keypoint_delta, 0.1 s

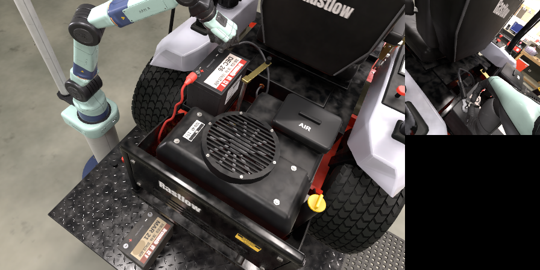R 120 601 757, 5 98 17, 97 -1 -23, 2, tips 18 34 107, 20 56 109, 6 45 63, -10 42 56, -22 42 51. Camera 1929, 7 83 55, 100 -9 0

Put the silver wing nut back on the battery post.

R500502504506500499496500500t501507497i501493496m500500500r500500500l501499500
